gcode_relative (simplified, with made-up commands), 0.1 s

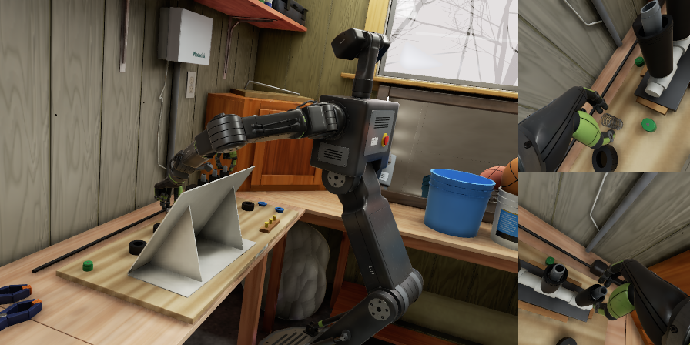R 536 64 182, 0 -1 -100, 98 20 0, 35, tips 15 22 124, 24 72 126, 6 72 126, -10 40 66, -21 39 59. L 480 397 82, 0 0 -100, -98 20 0, 41, tips 15 -19 124, 23 -75 125, 7 -75 125, -9 -40 66, -22 -39 60. Base. Camera -572 1315 584, 58 -78 -24, -78 -62 12

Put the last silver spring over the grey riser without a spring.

T1 G91 G1 X0.0 Y0.0 Z0.0 A0.0 B0.0 C0.0 S34.4
T2 G91 G1 X0.0 Y0.6 Z-5.8 A0.0 B0.0 C0.0 S41.5
